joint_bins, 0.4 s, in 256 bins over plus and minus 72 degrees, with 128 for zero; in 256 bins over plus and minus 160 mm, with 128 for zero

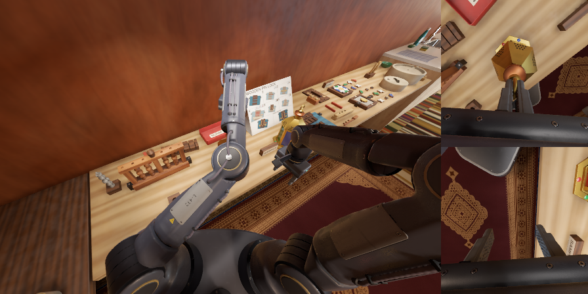R joints -42 12 -48 119 -15 53 60, 358 -257 224, 0 0 -100, 83 55 0, 68. L joints -50 84 -111 40 82 111 167, 567 -52 323, 0 0 -100, -29 -96 0, 5. Torso joints 578. Base. Head 0 50. Camera 48 -1 769, 64 0 -77, 0 -100 0

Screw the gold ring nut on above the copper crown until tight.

128 128 128 128 128 129 128 157 121 129 139 142 117 119 123 0 127 128 128 128 128 128
